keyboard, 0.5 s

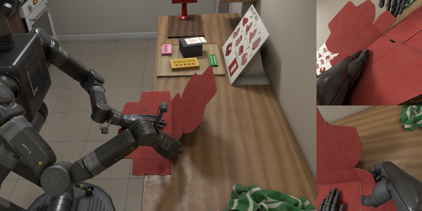R -13 817 912, -13 62 78, 83 49 -25, 61, tips 15 10 125, 21 87 126, 4 87 125, -12 87 122, -28 90 109. L -109 939 1080, 43 90 0, -90 43 0, 30, tips 55 -104 74, 27 -143 97, 4 -153 102, -17 -145 98, -40 -123 85. Base. Camera 1746, -3 58 81, 100 5 0

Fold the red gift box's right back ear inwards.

R> a19 r22 w51 k1 z7 L> x15 ring 0 1 -1
